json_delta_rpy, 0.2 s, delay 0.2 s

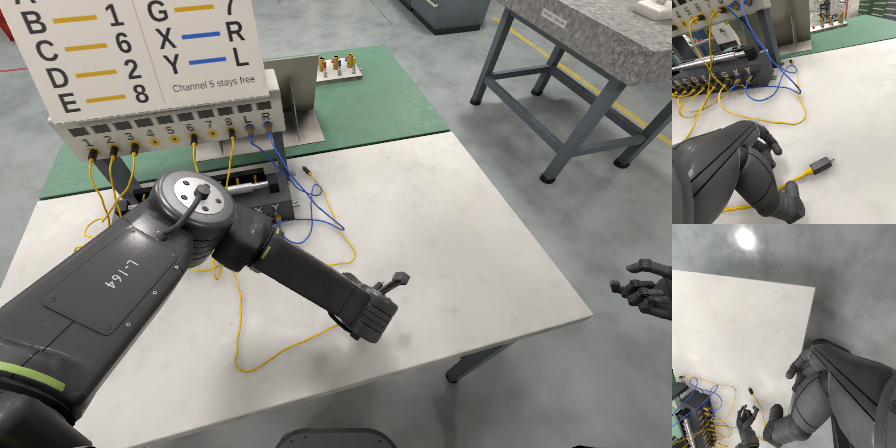R 359 -440 235, 36 92 -16, 1 -17 -98, 23, tips 14 15 90, 14 64 92, 6 37 63, -8 34 55, -18 33 50. L 423 -62 36, 19 -38 -91, -71 -69 14, 23, tips 14 -15 91, 14 -64 92, 6 -37 62, -8 -34 55, -18 -33 50. Base. Head 0 53. Camera 127 -3 674, 61 0 -80, 0 -100 0

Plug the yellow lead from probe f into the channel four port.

{"right": {"grip": 0.29}, "left": {"position": {"x": 6.3, "y": -9.9, "z": -10.6}, "rotation": {"roll": -0.3, "pitch": -0.3, "yaw": -0.2}, "grip": 0.19, "thumb": {"thumb_x": 0.0, "thumb_y": -2.5, "thumb_z": 0.0}, "index": {"index_x": 0.0, "index_y": 2.5, "index_z": 0.0}}}
